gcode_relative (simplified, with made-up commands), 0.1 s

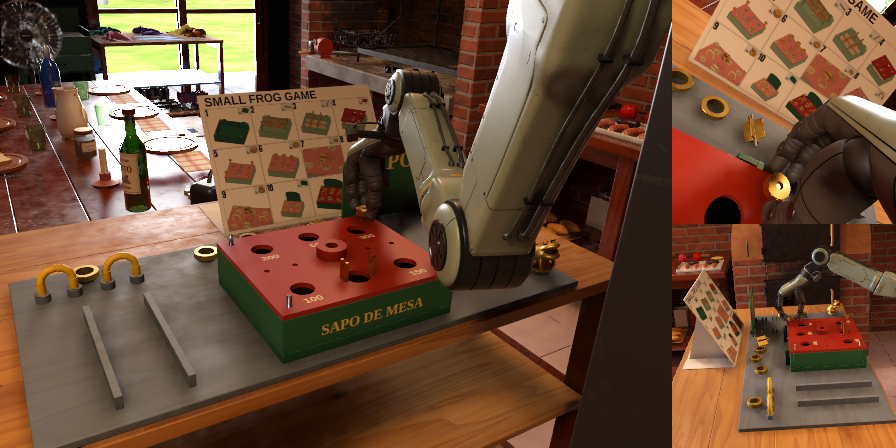R 692 -48 116, 0 -1 -100, 100 6 0, 31, tips 19 31 149, 31 81 150, 8 81 150, -13 48 78. Base. Camera -285 308 522, 88 -27 -39, -28 -96 3

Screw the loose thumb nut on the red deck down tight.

G91 G1 X0.0 Y0.6 Z0.2 A-0.1 B-0.1 C7.7 S30.5
